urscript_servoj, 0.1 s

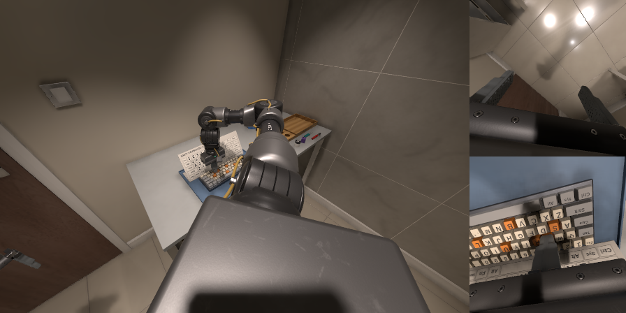R joints 12 86 -20 101 -83 -5 136, 334 -611 53, 0 0 -100, 56 83 0, 0. L joints 56 -21 -14 57 0 -115 25, 642 -7 118, 0 0 -100, 0 100 0, 110. Torso joints 692. Head -74 39. Camera 74 -82 618, 22 -74 -63, -96 -28 0
servoj([0.2082, 1.5085, -0.3438, 1.7661, -1.4535, -0.0827, 2.3748]) # right
rq_move(255) # right
servoj([0.9690, -0.3673, -0.2430, 0.9931, 0.0019, -2.0068, 0.4355]) # left
rq_move(0) # left
set_torso([0.692])
set_head([-1.2884, 0.6858])

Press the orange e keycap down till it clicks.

servoj([0.2001, 1.4950, -0.3513, 1.7520, -1.4392, -0.0972, 2.3629]) # right
servoj([0.9705, -0.3679, -0.2430, 0.9894, 0.0022, -2.0050, 0.4358]) # left
